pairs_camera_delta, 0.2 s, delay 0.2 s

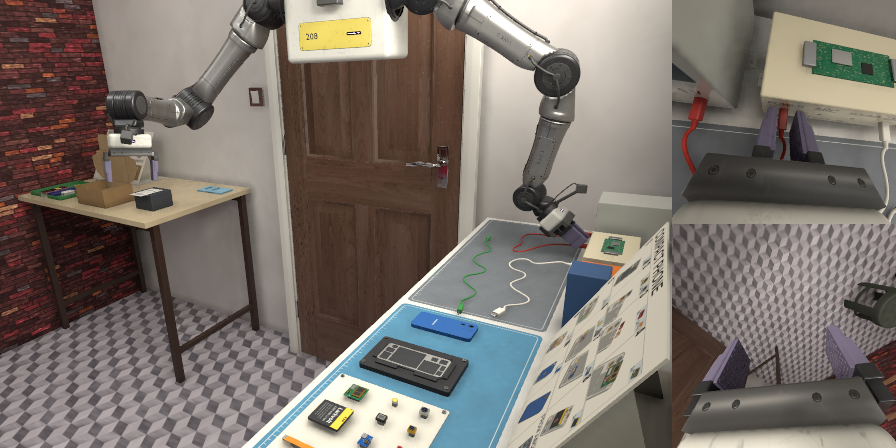R -511 -119 1205, 0 99 15, -86 8 -50, 94. L 647 42 1278, 68 70 -23, -56 29 -78, 19. Base. Camera 523, -5 -95 -32

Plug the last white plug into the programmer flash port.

R: position x=+0 y=+0 z=+0 | L: position x=-8 y=-22 z=-7 rotation rx=+0.1 ry=+1.4 rz=+0.5 grip=+10 | base forward=+0 left=+0 turn_left=+0.0
